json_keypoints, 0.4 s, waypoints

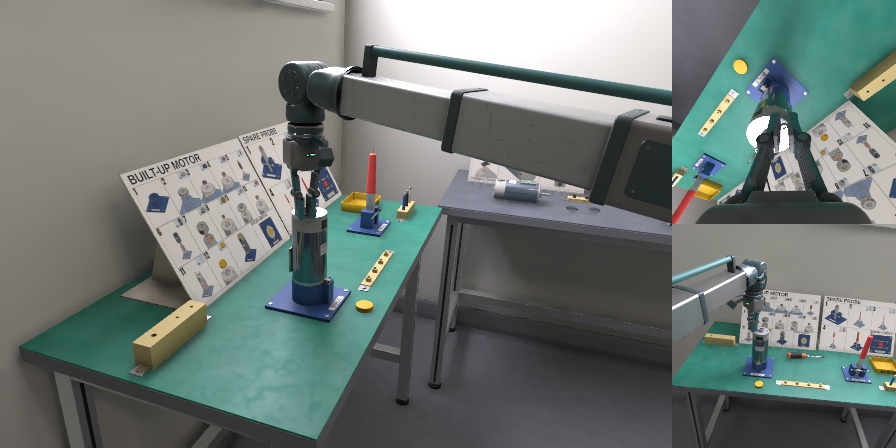R 799 -274 211, 1 0 -100, 69 72 0, 9. Base. Camera 452 498 500, 33 -88 -35, -93 -35 2
{"arm": {"points": [798.8, -273.7, 331.1, 789.5, -283.8, 211.0, 809.2, -263.2, 211.1]}, "base": [0.0, 0.0, 0.000]}

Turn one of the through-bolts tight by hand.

{"arm": {"points": [808.4, -269.7, 331.0, 795.1, -267.2, 211.0, 822.1, -272.9, 211.1]}}
